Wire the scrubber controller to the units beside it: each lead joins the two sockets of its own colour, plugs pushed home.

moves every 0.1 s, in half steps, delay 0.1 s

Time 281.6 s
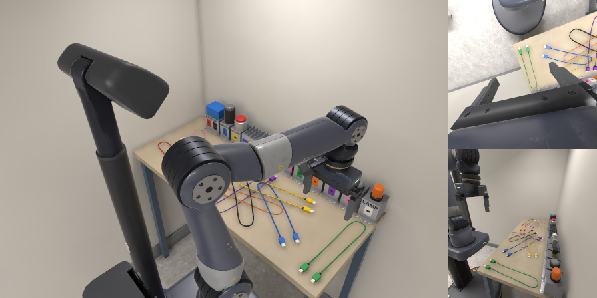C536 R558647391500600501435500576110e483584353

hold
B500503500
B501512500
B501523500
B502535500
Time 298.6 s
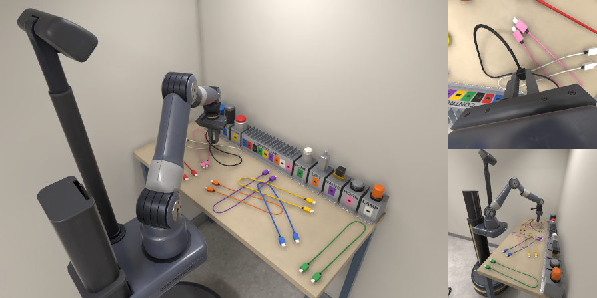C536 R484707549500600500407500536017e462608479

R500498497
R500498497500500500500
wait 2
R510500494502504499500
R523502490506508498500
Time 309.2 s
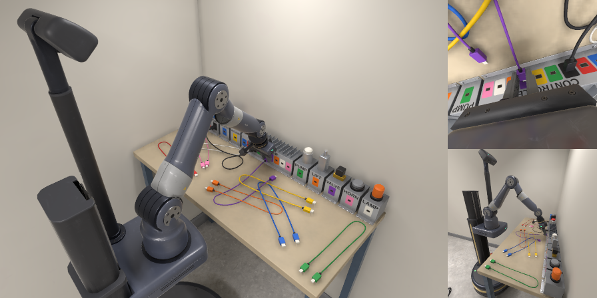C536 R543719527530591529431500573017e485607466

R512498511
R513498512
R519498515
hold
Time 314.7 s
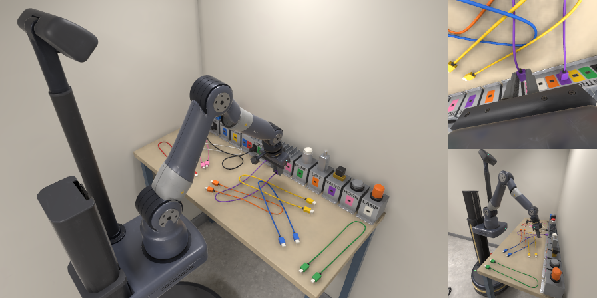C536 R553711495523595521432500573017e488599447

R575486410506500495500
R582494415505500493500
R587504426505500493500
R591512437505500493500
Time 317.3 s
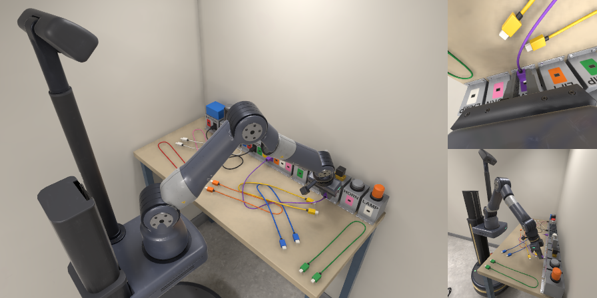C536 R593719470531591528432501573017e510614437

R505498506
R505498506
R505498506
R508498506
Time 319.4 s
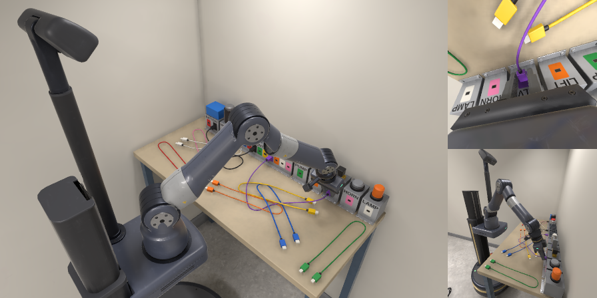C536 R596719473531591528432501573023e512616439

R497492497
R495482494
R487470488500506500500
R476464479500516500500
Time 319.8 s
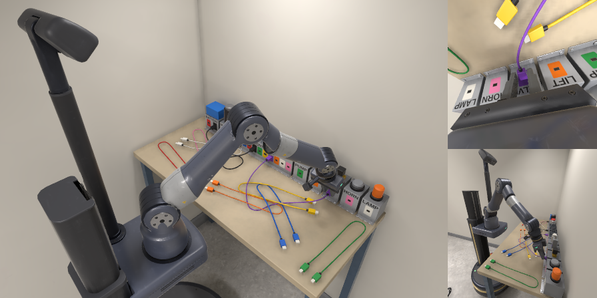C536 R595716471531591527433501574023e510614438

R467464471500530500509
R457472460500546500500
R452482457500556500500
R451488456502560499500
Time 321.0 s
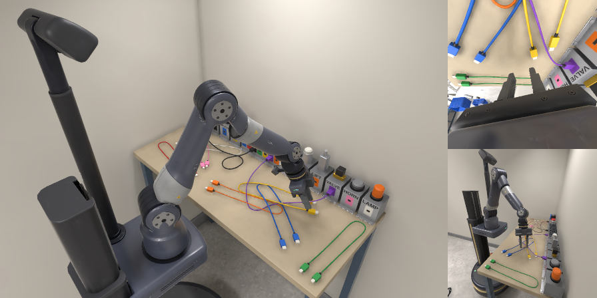C536 R567709447537591481546500589032e489597437

R446506457499560498500
R442506455499560498500
R439508455500560500500
R437510452500560500500
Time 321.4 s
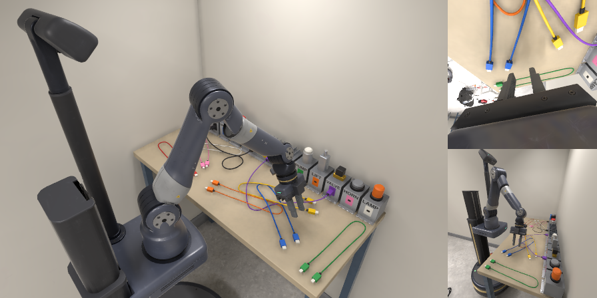C536 R555711438526591467579499561032e487596437

R438510453500556500500
R443510459500550500500
R457508469500538500500
R473506481498526501500
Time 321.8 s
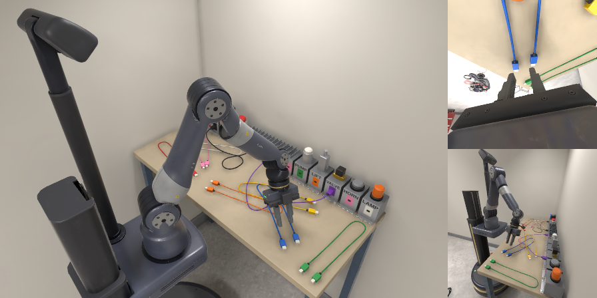C536 R543713430513591460596499529032e486595435

R486502491498514501500
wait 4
R499500498
hold
hold
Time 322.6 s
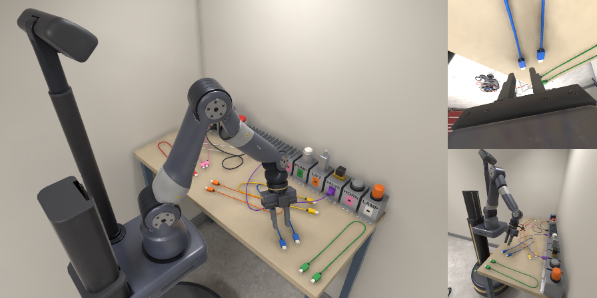C536 R542714429510591459597500523032e486595435

R500500500
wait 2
R501508492500504500500
R504520483502510499500
R506536473502516499500
R508548469501518502500
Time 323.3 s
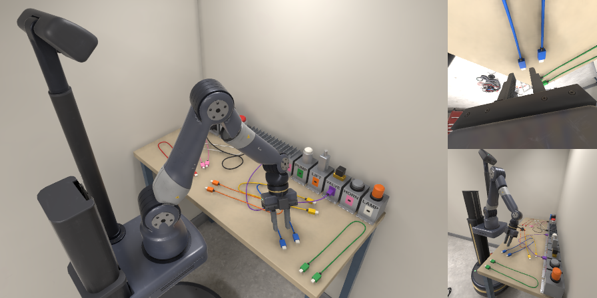C536 R542717426508591459598499518032e491598435

R506546479500512500500
R502536490
R499524498500500500500
R497518500
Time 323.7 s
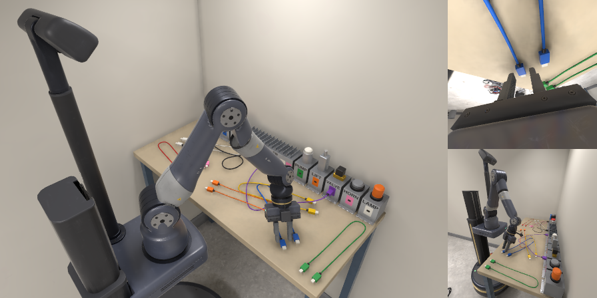C536 R543726423505591458599500511032e498602435

hold
hold
hold
R500500500500500500468
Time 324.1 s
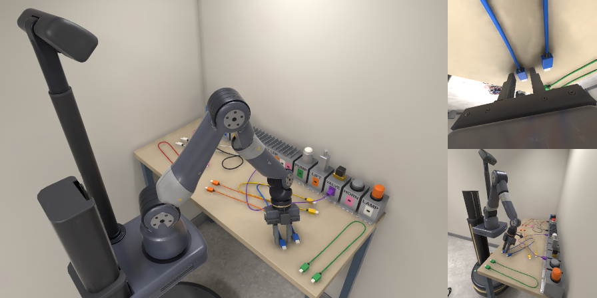C536 R543728423505591458599500511032e498603435

hold
hold
R499498498
hold
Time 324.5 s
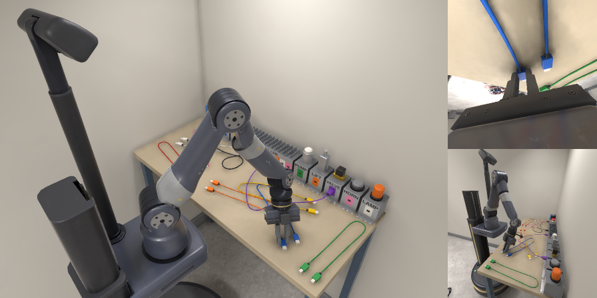C536 R543728423504591458599500511017e498603436

hold
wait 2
R499486498
R500470500
R500448500
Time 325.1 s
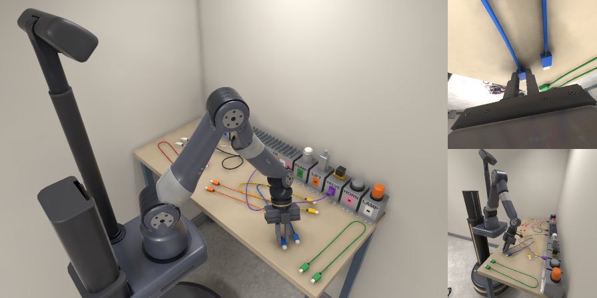C536 R543725423504591458599500511017e496601435

R498428504500498500500
R493424522500488500500
R486434547500474500500
R475446578500458500500
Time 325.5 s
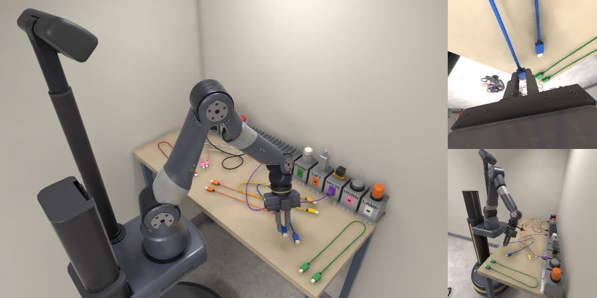C536 R542710428509591459598500521017e484594434

R469460599500446500500
R467468611500440500500
R466474613500440500500
R463478610501438502500
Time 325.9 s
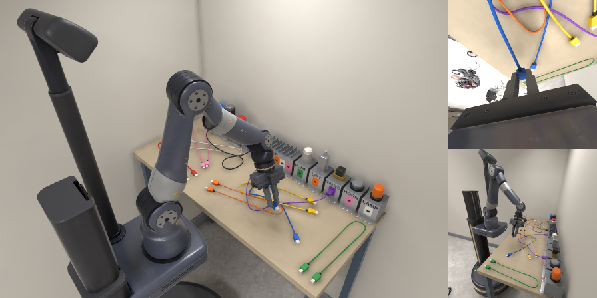C536 R535702451525590465581500559017e471590438

R461482611501438502500
R461486614501438502500
R463490612501440502500
R464494611503440500500
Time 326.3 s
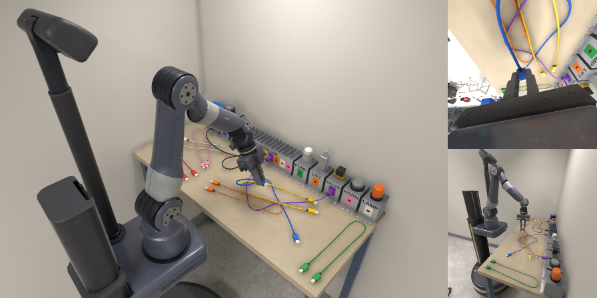C536 R527699475538590480546501589017e464588441

R464498614503438500500
R466502613501438502500
R466506613501438502500
R467510614501438502500
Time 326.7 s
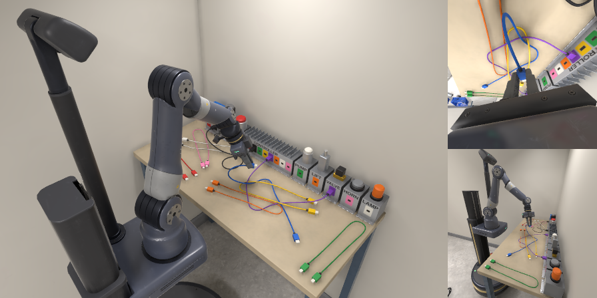C536 R519699500542591499502500600017e461590447

R467514614500438500500
R471520613501438502500
R473522612501440502500
R478526612503440500500
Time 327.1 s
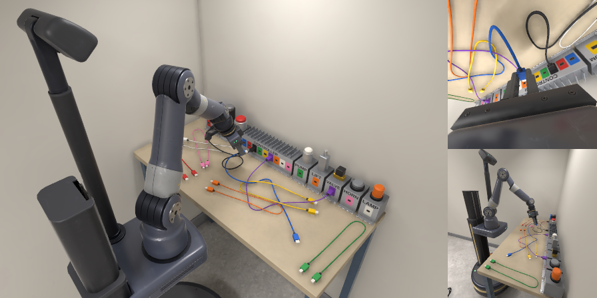C536 R513703524538591517457501590017e463594457

R484532612503444500500
R493538604501462502500
R499542594500480500500
R507542566
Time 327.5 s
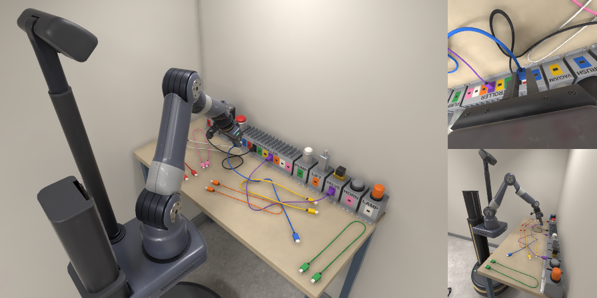C536 R511710547531591528433501574017e466603472

R509538540503498500500
R511530519
R511524509
R507514502500500500500
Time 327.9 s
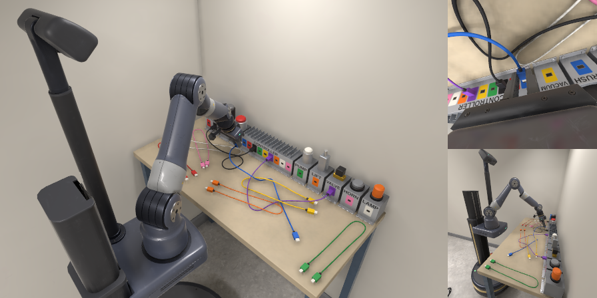C536 R513718554531590529432500573017e469609478

hold
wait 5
R500496497
hold
hold
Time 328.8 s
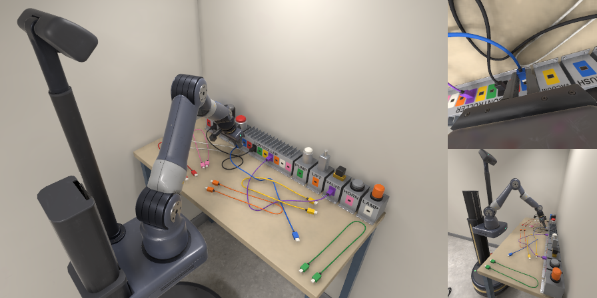C536 R513718554531591529432500573017e469610479

hold
R503500500
R507500505500498500500
R510500505
R510498505
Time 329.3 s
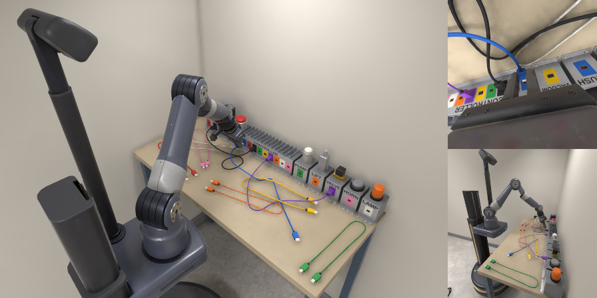C536 R514718555531591529431500573017e470611479

R507498505
R507498505
R508498506
R508498506
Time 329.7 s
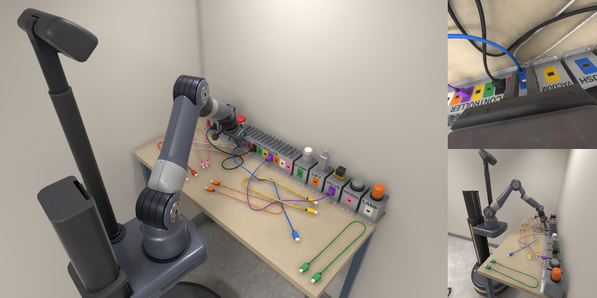C536 R515718556531591529431500573017e471612480

R508498506
R512498508
R516498512
R519498515
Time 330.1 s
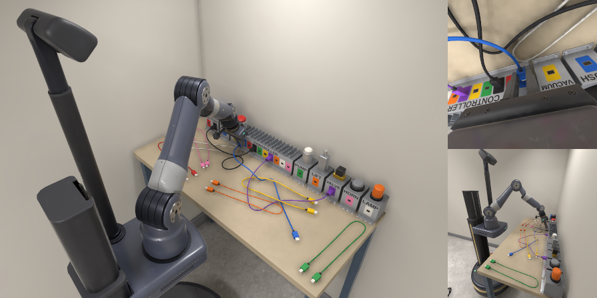C536 R516718557530591528431500572017e472613481

R517498514
hold
R505498503
R502498499
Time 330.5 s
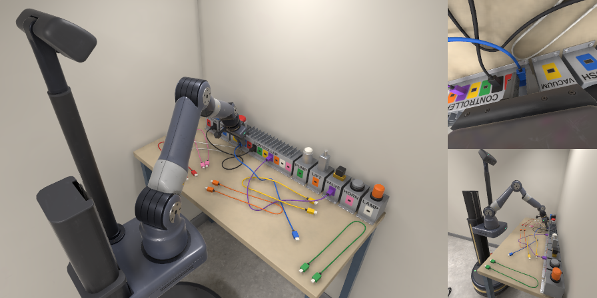C536 R517718558530591528431500573017e472614481

R499498496
R498496494
hold
hold
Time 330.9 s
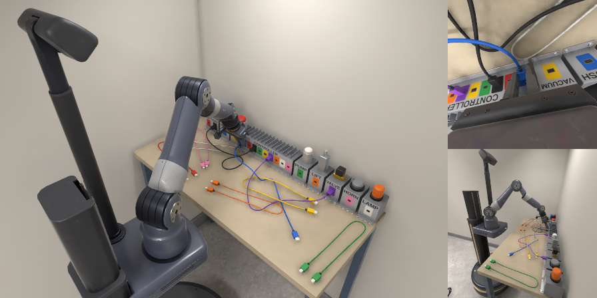C536 R517718558531591529431500572017e472613481

hold
hold
hold
hold
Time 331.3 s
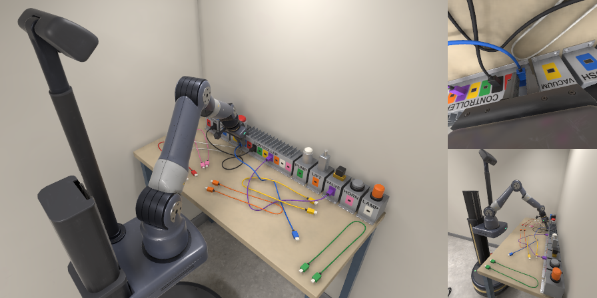C536 R517718558531591529431500572017e472613481

R500498497
hold
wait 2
R499498496500500500510
R499498496500500500506
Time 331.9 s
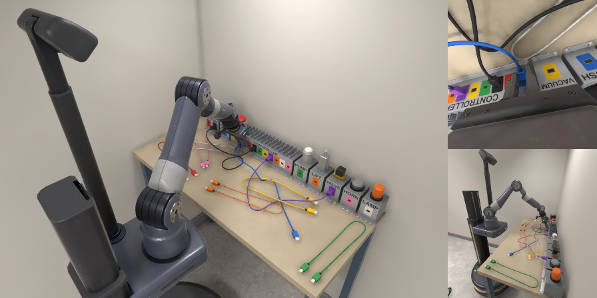C536 R517718558531591529431500573017e472613481

hold
hold
hold
R498488494
R492476488
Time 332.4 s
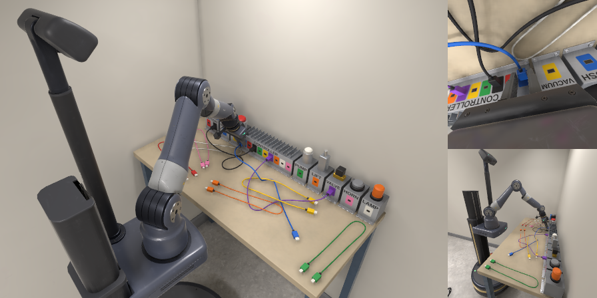C536 R517718558531591529431500573023e471612480

R496464469500506500500
R511456448500514500509
R533462423500522500500
R553476403500530500500
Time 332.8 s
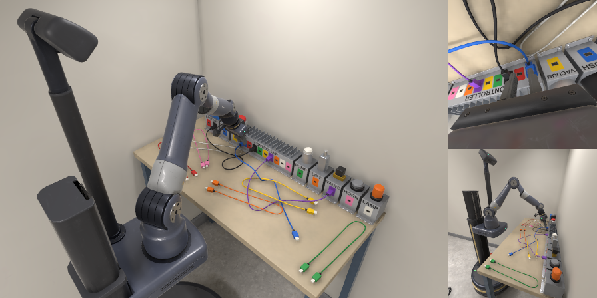C536 R519710547533591526438500579032e470605473

R567486394500536500500
R568488393500538500500
R570492391500540500500
R568494390500544500500
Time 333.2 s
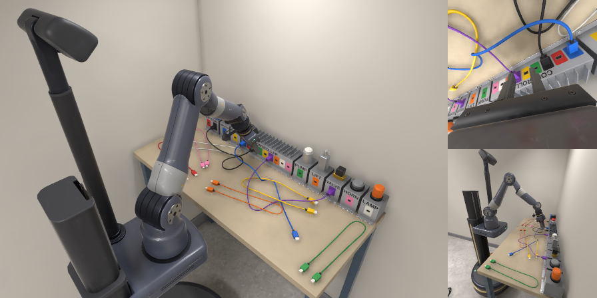C536 R534708524539591516462500593032e474600463

R567498391500542500500
R567500391499540498500
R565504392499538498500
R565506392500536500500
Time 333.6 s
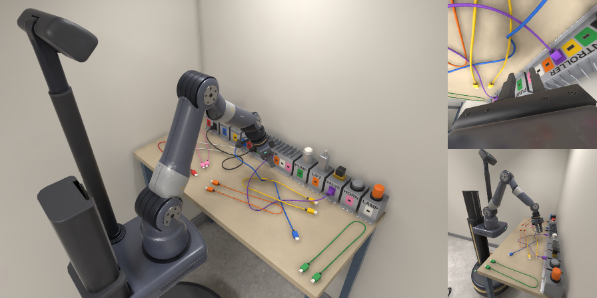C536 R548708501542591504492500600032e479598455

R565510392500534500500
R567512394500532500500
R565512395499530498500
R564512394499530498500
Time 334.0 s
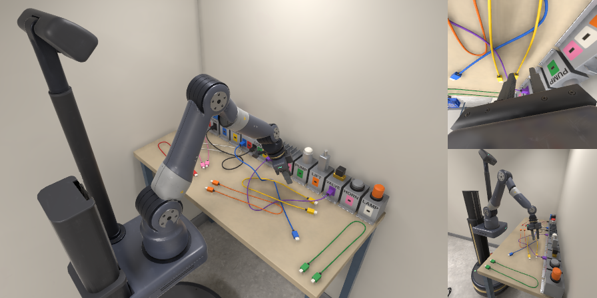C536 R562711478542591494516499599032e487599448

R557514405500528500500
R548512418500522500500
R534508441499516498500
R521504463499512498500
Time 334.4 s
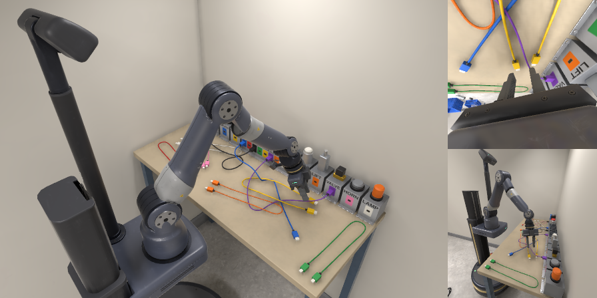C536 R573714461540591487532499595032e494602443

R510502484
R503500495500502500500
hold
R499498498
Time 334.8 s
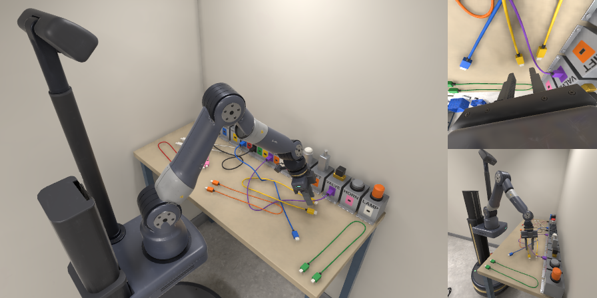C536 R574714458540591486535500594032e495603443

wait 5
R498500501
hold
hold
hold
R500502494501504504500
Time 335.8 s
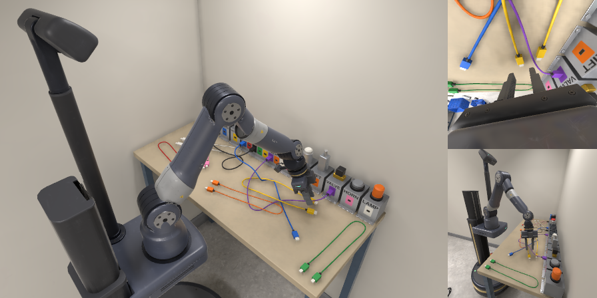C536 R574714459540591486535500594032e495603443

R502510490502508509500
R504528489502508509500
R502544490502504506500
R500546494501502504500
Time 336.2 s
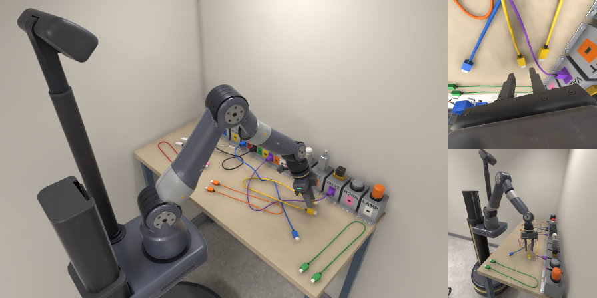C536 R575718457534593485539500592032e500606443

R499534498
R501516504
R502504509
hold
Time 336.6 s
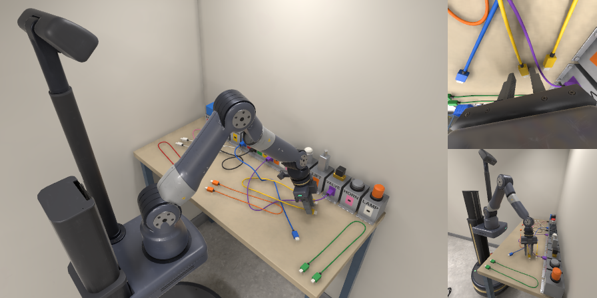C536 R575725458533593485540501592032e503609445

R500500503
R500504500
R499510498
R499514498
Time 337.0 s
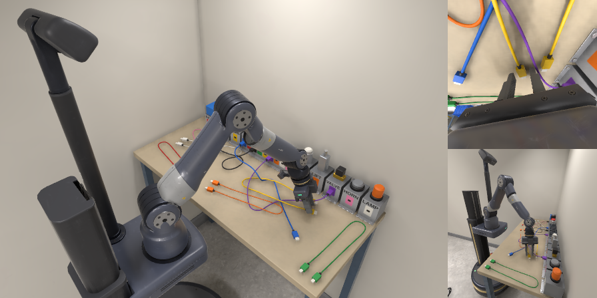C536 R576726458533593485540501592032e503610445

R499514498
hold
hold
hold
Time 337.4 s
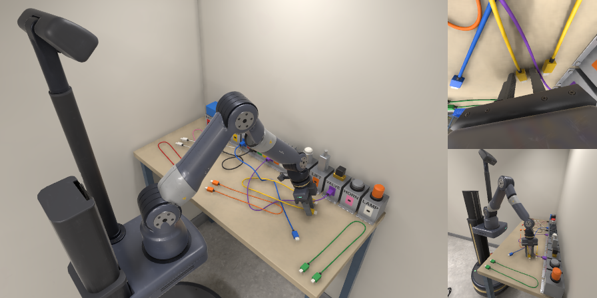C536 R576728458533593485540501592032e504611445

R499498498500500500468
hold
hold
hold
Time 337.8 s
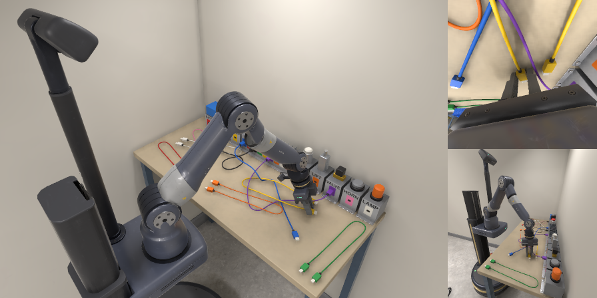C536 R576728458533593485540501592018e504611445

hold
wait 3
R499486498
R499468498
R499444498
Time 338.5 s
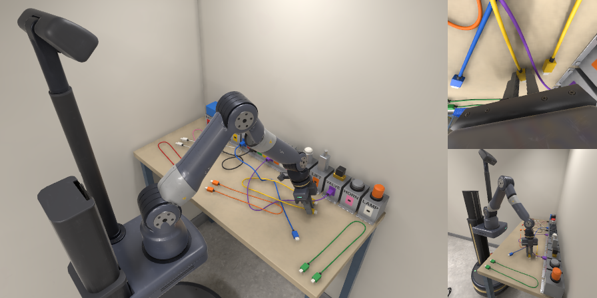C536 R576726458533593485540501592017e503609445

R497426503
R480422517500492500500
R458430537500484500500
R434444561499476498500
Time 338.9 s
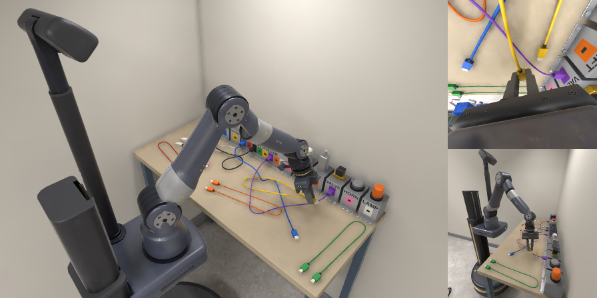C536 R573711461534593487536500593017e493601443

R417456578500470497500
R409466585502466499500
R409470587500464500500
R409476590500464500500
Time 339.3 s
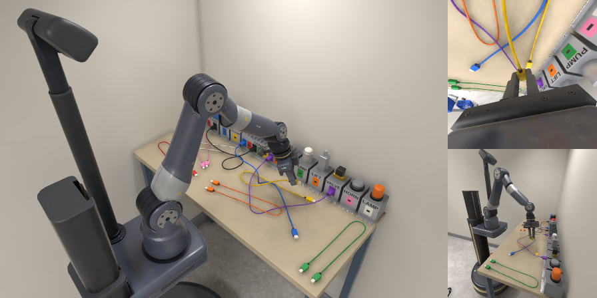C536 R555702478537593494514500599017e478594445

R410480592502466499500
R413486592502464499500
R413490595502464499500
R414496596500464500500
